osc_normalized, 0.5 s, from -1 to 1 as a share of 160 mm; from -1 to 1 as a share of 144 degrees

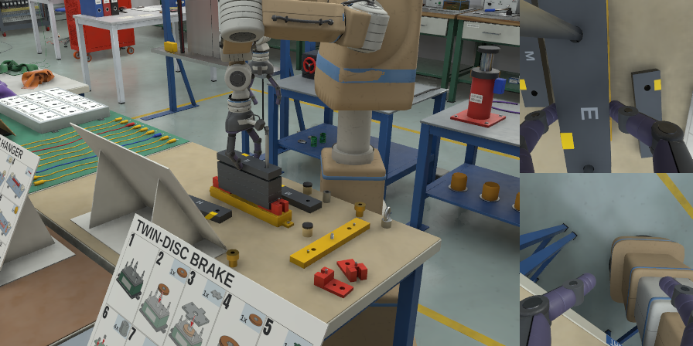R 303 -348 946, 0 0 -100, -100 0 0, 64, tips 0 -19 146, 0 62 147. L 318 221 942, -2 0 -100, 66 75 -1, 43, tips 0 8 146, 0 -51 147. Base. Camera 181 1571 1510, 6 -91 -40, -100 -6 -1

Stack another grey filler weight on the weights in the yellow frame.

[-0.001, -0.002, -0.001, 0.000, 0.000, 0.000, -0.02, 0.000, 0.000, 0.000, 0.000, 0.000, 0.000, 0.001, -0.001, -0.041, 0.000, 0.000, 0.000, 0.56, 0.000, 0.000, 0.000, 0.000, 0.000, 0.000, 0.000, 0.000, 0.000]
